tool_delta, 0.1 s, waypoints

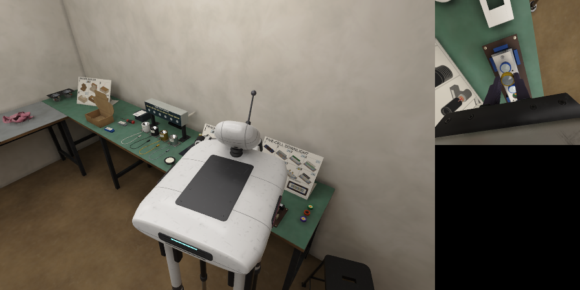R -109 1140 1354, 1 100 0, -67 0 -75, 27. Base. Camera 1247, 0 57 82, 100 0 0

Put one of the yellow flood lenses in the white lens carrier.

R482508507501499493473 B500500500
